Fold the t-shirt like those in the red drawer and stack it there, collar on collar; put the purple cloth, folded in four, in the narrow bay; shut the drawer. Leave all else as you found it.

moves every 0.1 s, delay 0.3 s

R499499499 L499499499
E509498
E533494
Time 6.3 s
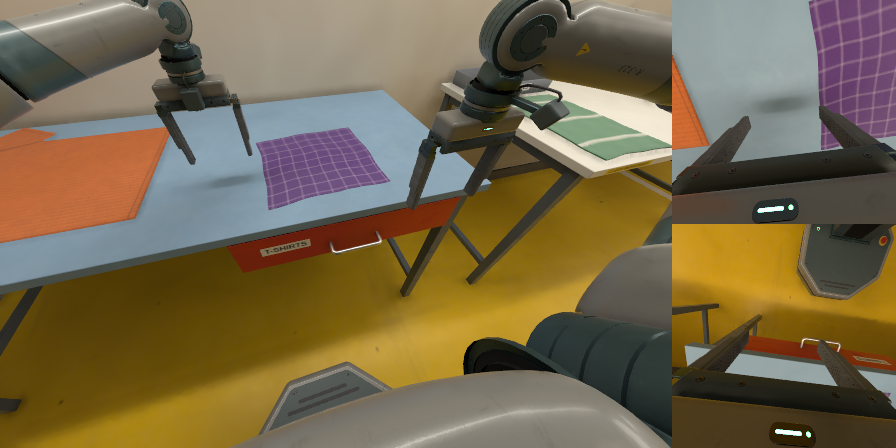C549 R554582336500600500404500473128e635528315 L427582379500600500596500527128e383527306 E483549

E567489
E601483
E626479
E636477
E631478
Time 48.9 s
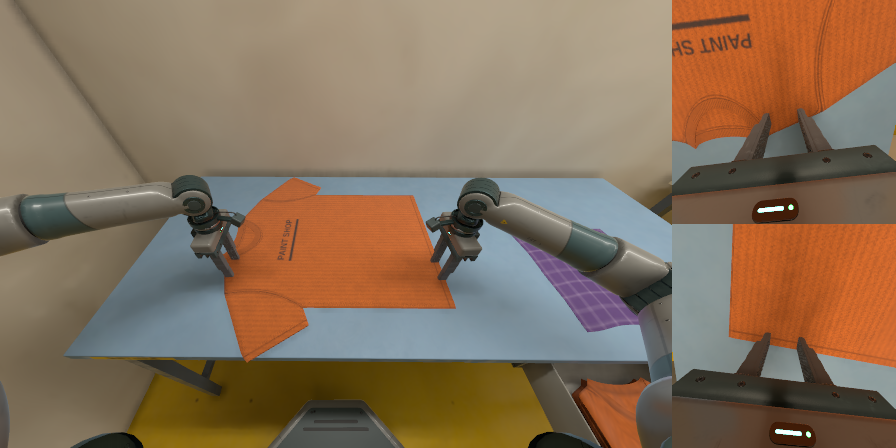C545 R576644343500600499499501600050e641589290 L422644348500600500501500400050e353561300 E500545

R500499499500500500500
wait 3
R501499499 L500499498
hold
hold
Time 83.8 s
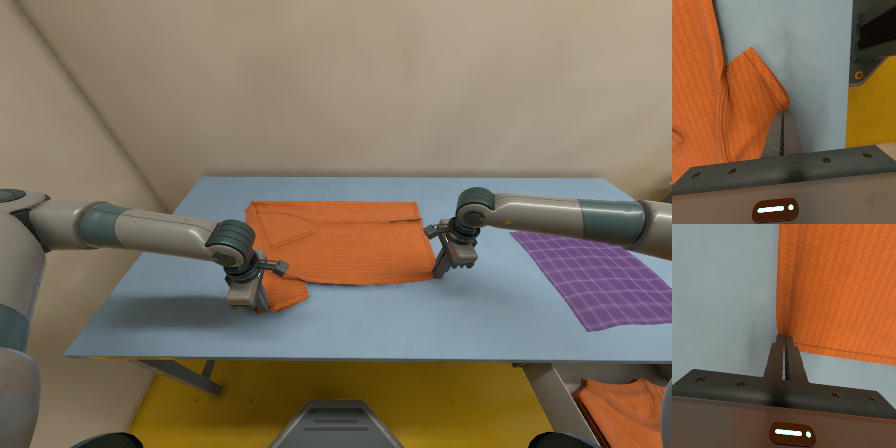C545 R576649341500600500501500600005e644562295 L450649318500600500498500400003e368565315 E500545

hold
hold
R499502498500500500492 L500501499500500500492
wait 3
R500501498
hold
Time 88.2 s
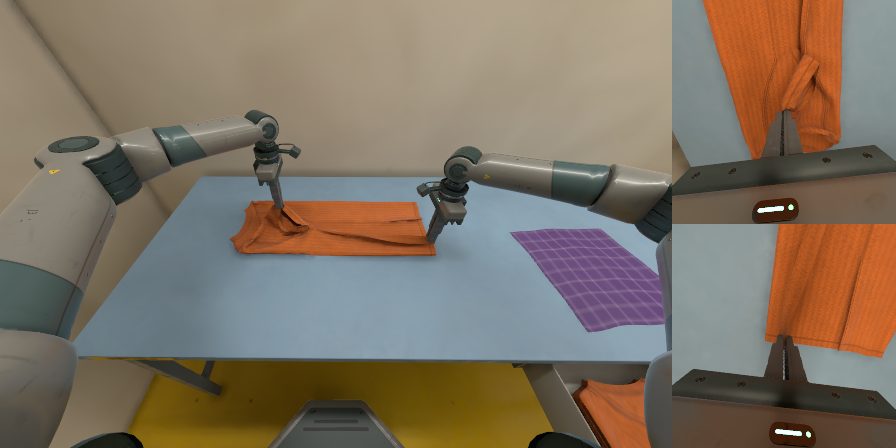C546 R576639368500600500501500600004e634557307 L452629399500600499498499400002e397554334 E500545

R499509500 L499524503
L499514501
R500502499 L500507500
hold
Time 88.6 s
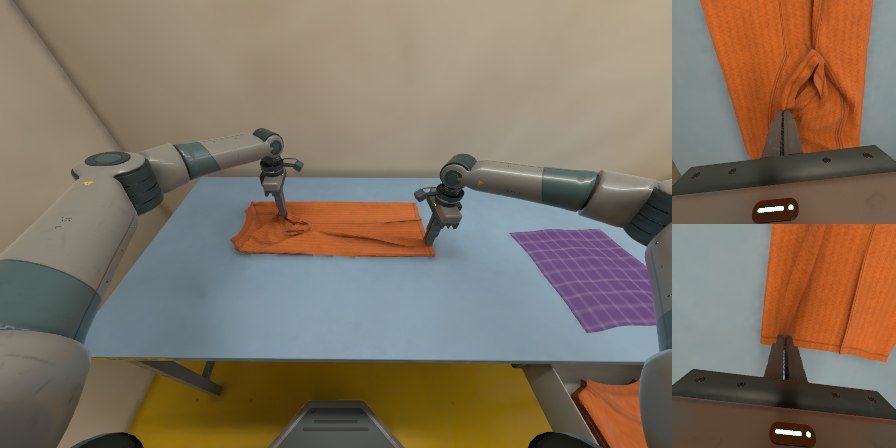C546 R576645369500600500501500600004e633560308 L452643403500600499498499400002e402561335 E500545

hold
hold
hold
hold
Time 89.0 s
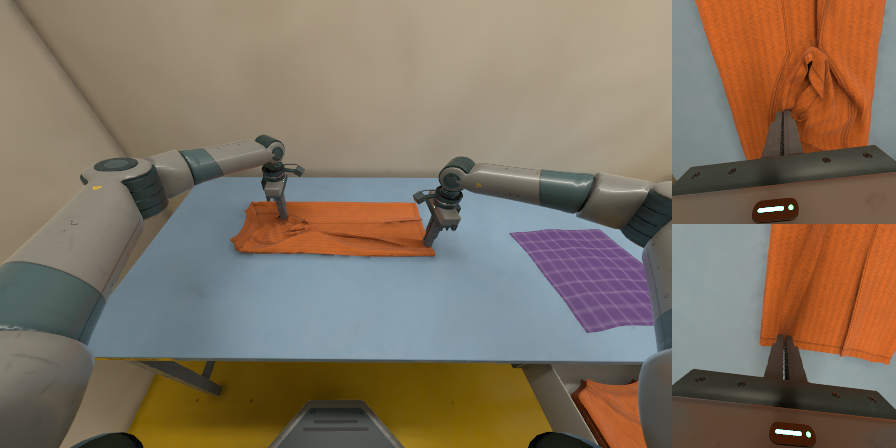C546 R576647370500600500501500600004e633561308 L452646404500600500498500400002e403563335 E500545

R499499499500500500531 L499499498500500500533
hold
hold
hold
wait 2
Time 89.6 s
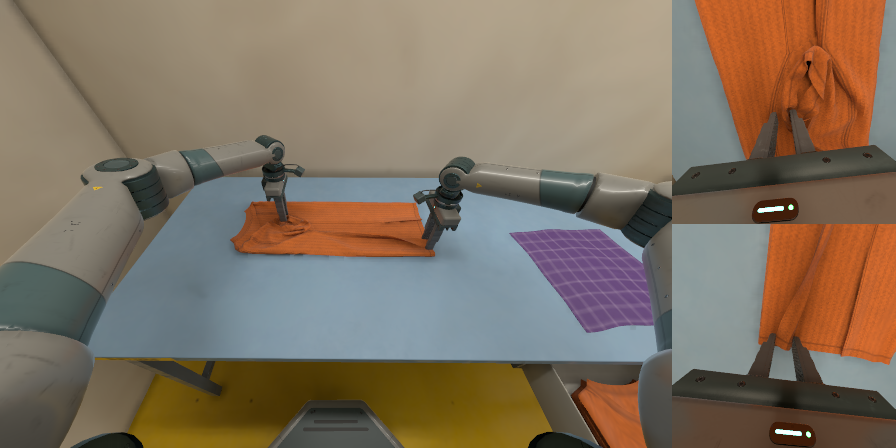C546 R576647370500600500501500600035e633561308 L452647404500600500498500400035e403564335 E500545

R500498499
R500493501 L500493501
R500486503 L500486503
R500475505 L500475505
R499466505 L500466505
R499459505 L500459505e506479503
R499456504 L500456504e506477503
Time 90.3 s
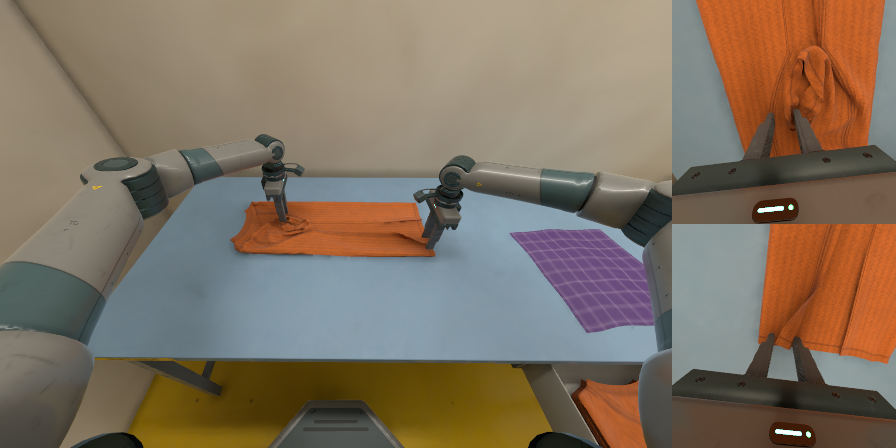C546 R577645370500600500501500600035e633560308 L452645404500600500498500400035e403563335 E500545

R499457502 L499457503e506477502
R500460502 L499460501
R500466501 L499467500
R500474500 L500474499
